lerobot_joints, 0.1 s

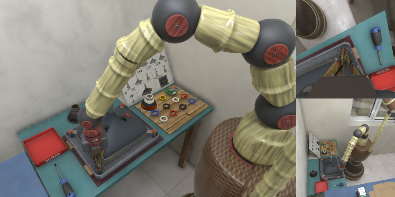R joints -34 31 37 82 0 29 -113, 516 328 71, 1 0 -100, 55 84 1, 8. Torso joints 227. Base. Camera 81 609 834, 45 -63 -63, -79 -61 5
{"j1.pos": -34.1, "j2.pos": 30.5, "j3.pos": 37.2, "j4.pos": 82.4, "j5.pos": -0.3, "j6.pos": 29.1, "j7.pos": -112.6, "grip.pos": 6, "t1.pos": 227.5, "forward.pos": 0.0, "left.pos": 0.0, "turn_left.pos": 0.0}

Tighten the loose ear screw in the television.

{"j1.pos": -34.0, "j2.pos": 30.3, "j3.pos": 37.4, "j4.pos": 82.7, "j5.pos": -0.1, "j6.pos": 29.2, "j7.pos": -81.7, "grip.pos": 0, "t1.pos": 227.5, "forward.pos": 0.2, "left.pos": 0.0, "turn_left.pos": 0.0}
